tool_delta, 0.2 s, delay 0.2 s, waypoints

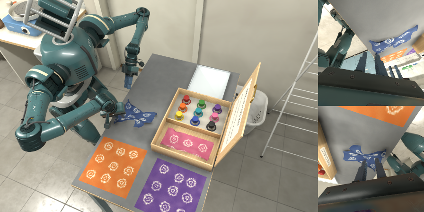R -245 982 697, 14 94 31, -98 17 -9, 24. L -227 1008 920, -22 76 -61, 58 -40 -71, 24. Base. Camera 1091, -4 79 61, 100 5 0

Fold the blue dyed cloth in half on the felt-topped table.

R503459496492505474534 L487512502517507524558 B500500500
